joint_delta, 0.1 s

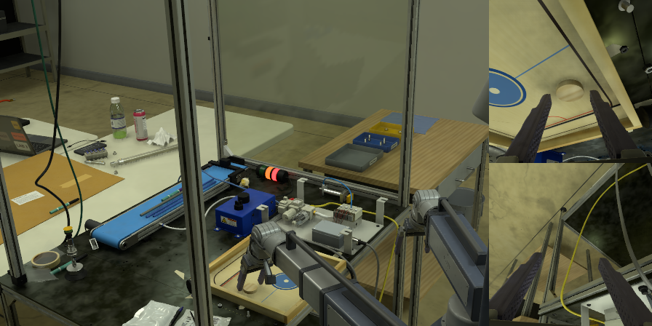R joints 52 4 4 0 -64 0, 364 -574 24, 27 -34 -90, 79 61 0, 80. L joints -28 77 108 0 -62 0, 667 -158 29, 42 -22 -88, 47 88 0, 54. Torso joints 539. Camera -259 1033 1032, 57 -73 -39, -80 -60 -5

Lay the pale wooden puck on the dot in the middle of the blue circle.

L500507507500463500500
